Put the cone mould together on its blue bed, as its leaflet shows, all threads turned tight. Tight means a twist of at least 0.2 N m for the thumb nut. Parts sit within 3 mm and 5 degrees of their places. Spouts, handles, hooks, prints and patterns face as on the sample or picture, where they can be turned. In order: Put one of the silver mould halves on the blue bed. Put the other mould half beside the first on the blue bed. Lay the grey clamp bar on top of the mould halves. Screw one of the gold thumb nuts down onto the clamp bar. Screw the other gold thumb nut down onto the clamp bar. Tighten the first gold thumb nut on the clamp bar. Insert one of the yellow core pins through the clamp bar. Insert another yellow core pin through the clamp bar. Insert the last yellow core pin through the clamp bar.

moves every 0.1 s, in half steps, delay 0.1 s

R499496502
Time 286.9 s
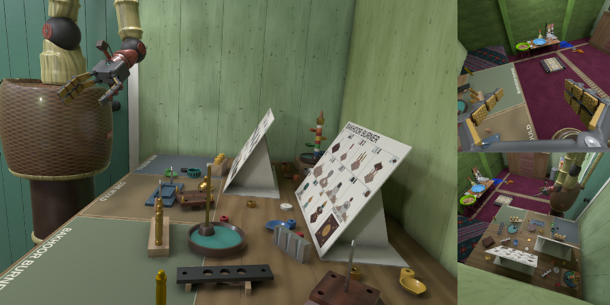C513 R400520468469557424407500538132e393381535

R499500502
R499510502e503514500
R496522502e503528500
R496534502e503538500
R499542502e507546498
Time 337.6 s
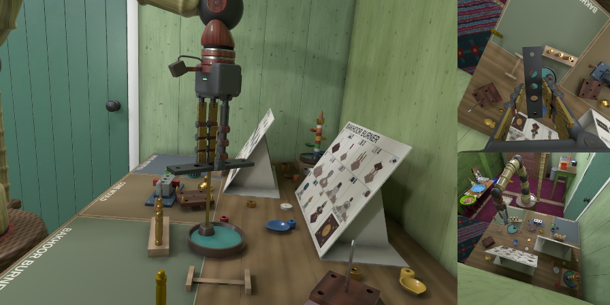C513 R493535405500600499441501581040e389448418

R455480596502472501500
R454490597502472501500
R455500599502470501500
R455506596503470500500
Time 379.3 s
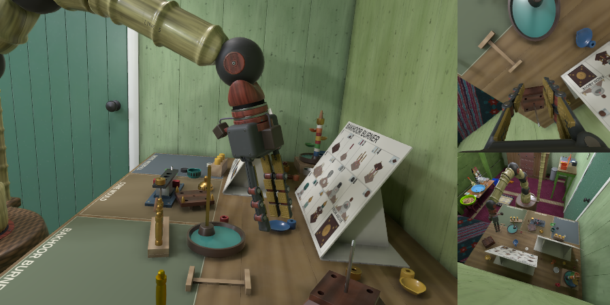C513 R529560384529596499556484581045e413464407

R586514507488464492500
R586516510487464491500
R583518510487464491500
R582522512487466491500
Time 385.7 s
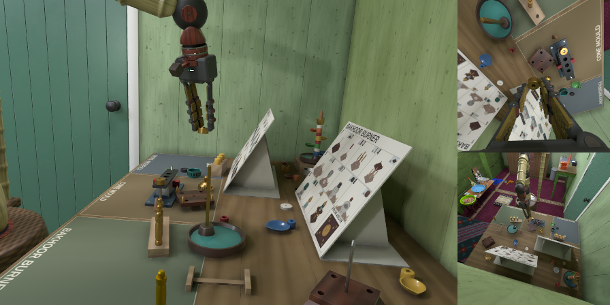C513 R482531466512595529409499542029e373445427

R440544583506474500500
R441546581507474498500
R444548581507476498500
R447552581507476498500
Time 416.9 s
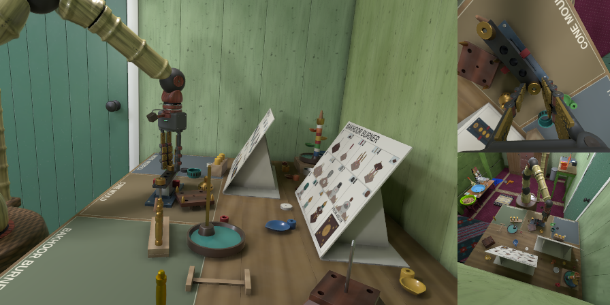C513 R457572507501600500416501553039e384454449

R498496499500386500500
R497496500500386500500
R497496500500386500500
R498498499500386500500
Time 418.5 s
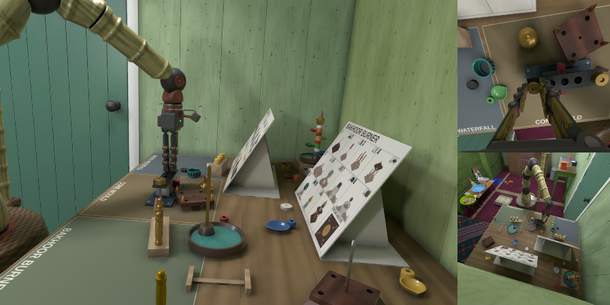C513 R457572508500600500476500403028e384454450

R498498496500608500500
R498498496500608500500
R498498496500608500500
R498498496500608500500
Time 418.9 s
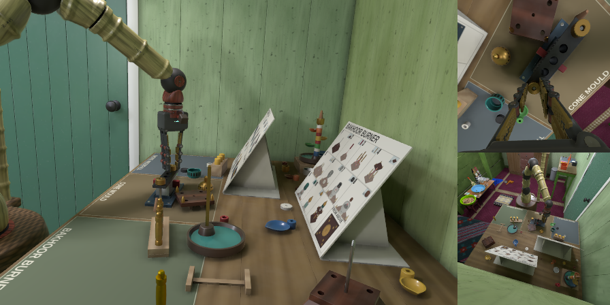C513 R457572508500600500409500459027e384454449

R498498496500610500500
R498498496498610499500
R498498496498608499500
R498498496500608497500
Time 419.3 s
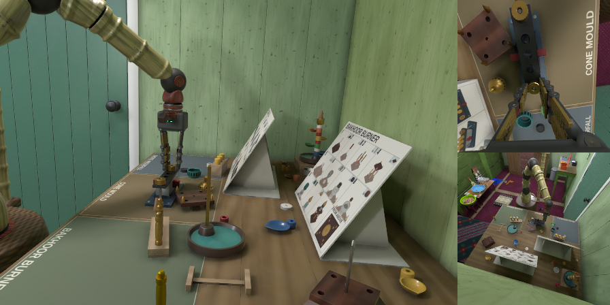C513 R457572508500600500407500536027e384454449

R497498495500608497500
R495498496498608499500
R495498496498608499500
R495498496498610499500
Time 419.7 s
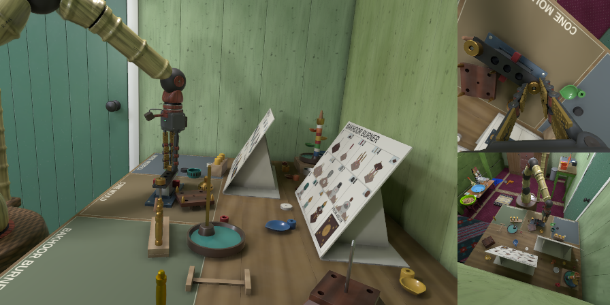C513 R457572508501600500460500592027e384454449

R495498496498610499500
R495498496498608499500
R495498496498608499500
R497498497498608499500
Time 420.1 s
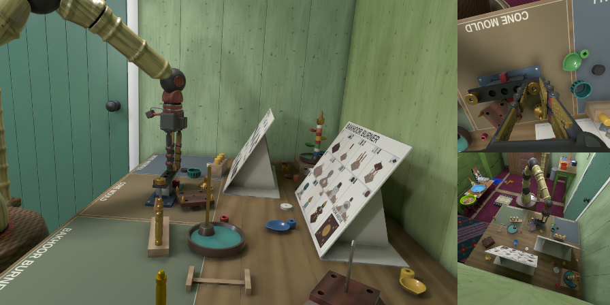C513 R457572508501600500529500596027e384454449

R497498497498608499500
R497498497498608499500
R497498497500610500500
R497498497500604500500
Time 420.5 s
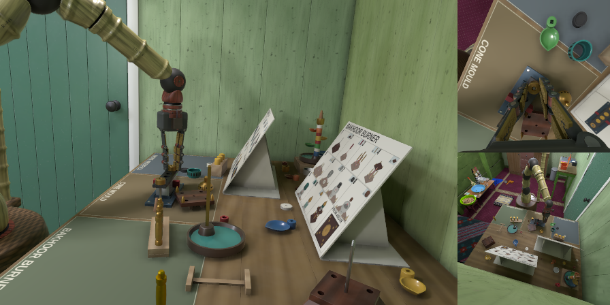C513 R457572508501600499592500538027e384454450

R497498497500568500500
hold
hold
hold
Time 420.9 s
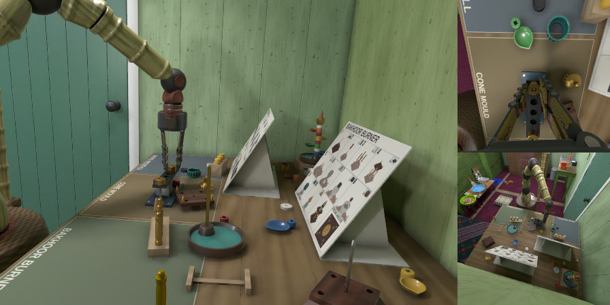C513 R457572508500600500600500501027e384454450

R497498495498504499511
hold
hold
hold
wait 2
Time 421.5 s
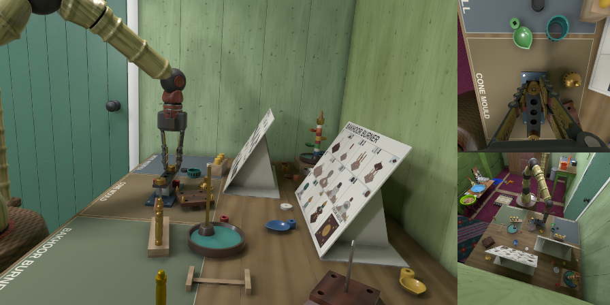C513 R457572508500600499600500500030e384454450

hold
hold
hold
hold
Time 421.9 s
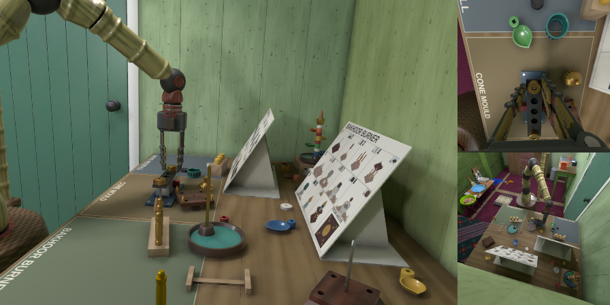C513 R457572507501600499600499499038e384454450

R497494497
R497488497
R498472496500498500500
R499456492500494500504
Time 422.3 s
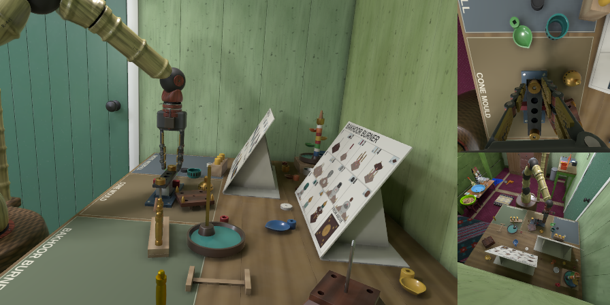C513 R456571507501600499600499499038e384454450

R496448473500482500500
R496452455500470500500
R495464438500462500500
R496474431500460500500
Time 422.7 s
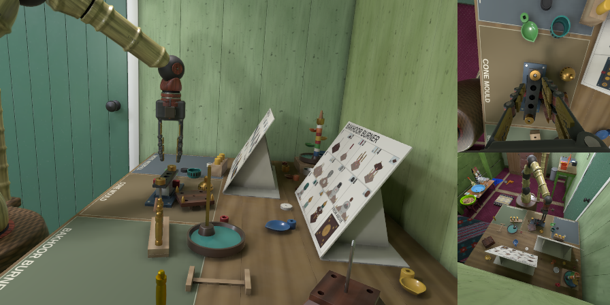C513 R456562501501600499599499515042e380451445

R494486427499460502500
R494492427499462502500
R496500428499462502500
R496506428500460500500
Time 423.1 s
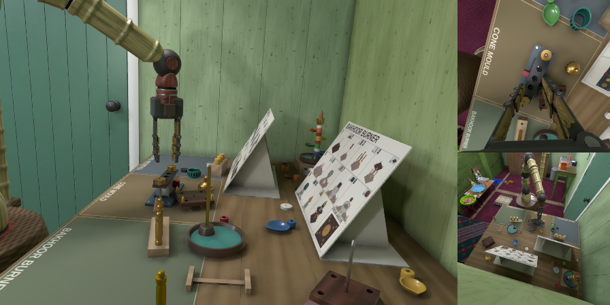C513 R455560486501600499590500543042e374448437

R493518431498460499500
R495526438498464499500
R496536455497472500500
R496542473499482502500
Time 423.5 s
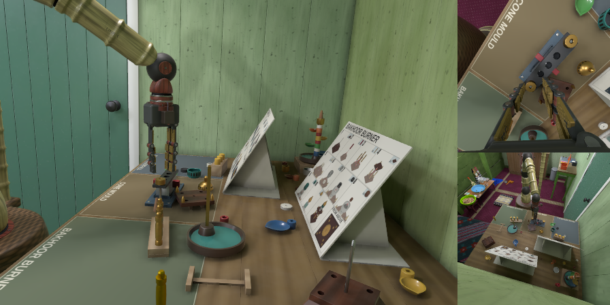C513 R455566471501600499574500567042e371447432

R498536487500490500500
R498524496
R497510497498500499500
R497502497
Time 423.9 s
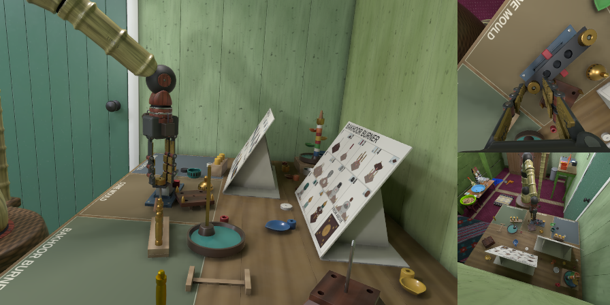C513 R455572470501600499571500570042e373448433

R498498499
hold
hold
R498498499500458500500
R498498499500414500500
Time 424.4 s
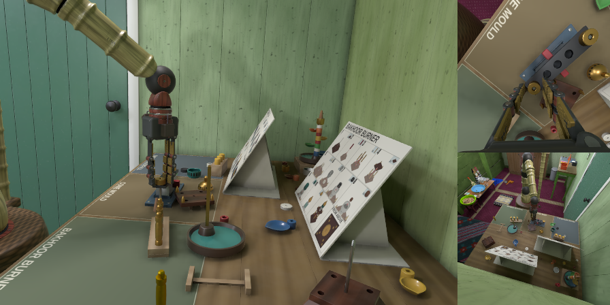C513 R455572470501600499571500570042e373448433

R497498497500396500500
R497498497500394500500
R497498497499394502500
R498498496499394502500
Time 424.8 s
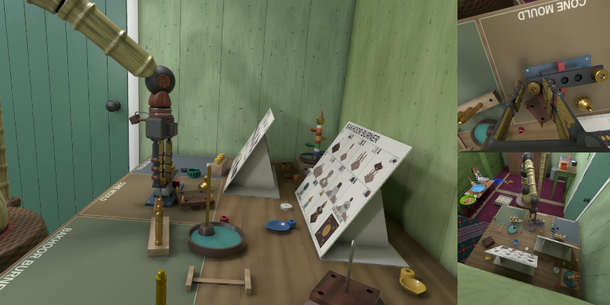C513 R455572470501600500501500600042e373448433

R500498497500394500500
R498498499500394500500
R498498499500394500500
R498498499500394500500
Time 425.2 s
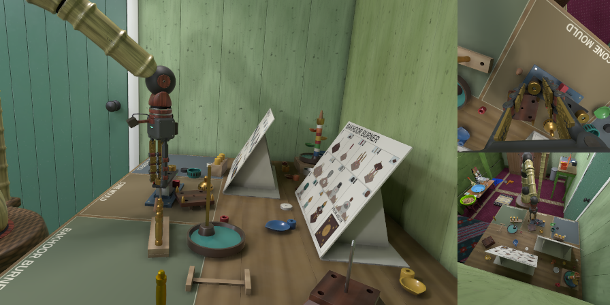C513 R455572470501600500438501578042e373448433

R498498499498394499500
R498498499500394500500
R498498499500394500500
R500498497500394500500
